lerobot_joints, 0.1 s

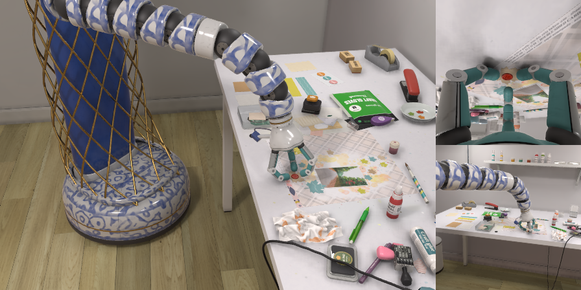R joints 49 28 -31 -1 -10 -21 -50, 959 -218 756, 33 2 -94, 41 90 17, 33, tips 0 -25 133, 21 12 133, -21 12 133. Torso joints 465. Camera 1429 -1158 1547, -51 66 -56, 79 61 0
{"j1.pos": 48.6, "j2.pos": 27.7, "j3.pos": -30.8, "j4.pos": -0.8, "j5.pos": -9.7, "j6.pos": -21.4, "j7.pos": -49.5, "grip.pos": 23, "thumb_x.pos": 0.0, "thumb_y.pos": -24.8, "thumb_z.pos": 132.6, "index_x.pos": 20.7, "index_y.pos": 11.8, "index_z.pos": 132.6, "middle_x.pos": -21.0, "middle_y.pos": 12.0, "middle_z.pos": 133.1, "t1.pos": 464.6}

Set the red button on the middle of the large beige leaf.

{"j1.pos": 48.4, "j2.pos": 27.7, "j3.pos": -30.6, "j4.pos": -0.8, "j5.pos": -9.7, "j6.pos": -21.4, "j7.pos": -49.6, "grip.pos": 23, "thumb_x.pos": 0.0, "thumb_y.pos": -24.7, "thumb_z.pos": 132.6, "index_x.pos": 21.3, "index_y.pos": 11.7, "index_z.pos": 133.0, "middle_x.pos": -21.2, "middle_y.pos": 12.2, "middle_z.pos": 133.0, "t1.pos": 464.6}
